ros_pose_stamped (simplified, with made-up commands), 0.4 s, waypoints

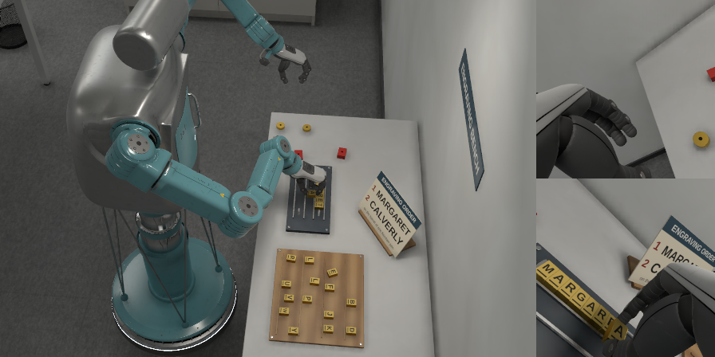R 487 4 863, 3 0 -100, 100 -1 3, 11, tips 15 28 124, 15 64 125, 7 45 63. L 407 369 978, 0 -1 -100, -97 -24 0, 35, tips 15 -22 124, 24 -72 125, 6 -72 125. Base. Camera 458 -1265 2446, -5 64 -77, 100 8 0
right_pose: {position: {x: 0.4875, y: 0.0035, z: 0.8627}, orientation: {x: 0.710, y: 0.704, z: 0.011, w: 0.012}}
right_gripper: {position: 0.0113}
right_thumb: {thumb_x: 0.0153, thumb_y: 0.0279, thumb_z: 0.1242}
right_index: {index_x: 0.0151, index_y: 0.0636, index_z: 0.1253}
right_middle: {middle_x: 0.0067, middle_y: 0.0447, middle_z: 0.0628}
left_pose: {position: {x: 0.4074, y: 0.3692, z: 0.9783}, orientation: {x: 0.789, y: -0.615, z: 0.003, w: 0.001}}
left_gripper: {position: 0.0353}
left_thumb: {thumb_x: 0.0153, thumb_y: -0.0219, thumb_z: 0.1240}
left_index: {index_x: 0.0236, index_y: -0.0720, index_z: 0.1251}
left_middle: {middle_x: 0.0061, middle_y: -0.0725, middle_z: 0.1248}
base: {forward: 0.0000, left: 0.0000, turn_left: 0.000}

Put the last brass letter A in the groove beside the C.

right_pose: {position: {x: 0.4545, y: 0.0808, z: 0.8548}, orientation: {x: 0.709, y: 0.705, z: 0.011, w: 0.011}}
right_gripper: {position: 0.0000}
right_thumb: {thumb_x: 0.0162, thumb_y: 0.0412, thumb_z: 0.1202}
right_index: {index_x: 0.0170, index_y: 0.0511, index_z: 0.1217}
right_middle: {middle_x: 0.0066, middle_y: 0.0448, middle_z: 0.0628}
left_pose: {position: {x: 0.4074, y: 0.3693, z: 0.9787}, orientation: {x: 0.789, y: -0.615, z: 0.004, w: 0.001}}
left_gripper: {position: 0.0359}
left_thumb: {thumb_x: 0.0154, thumb_y: -0.0215, thumb_z: 0.1241}
left_index: {index_x: 0.0235, index_y: -0.0721, index_z: 0.1252}
left_middle: {middle_x: 0.0061, middle_y: -0.0727, middle_z: 0.1249}
base: {forward: -0.0001, left: -0.0001, turn_left: 0.000}
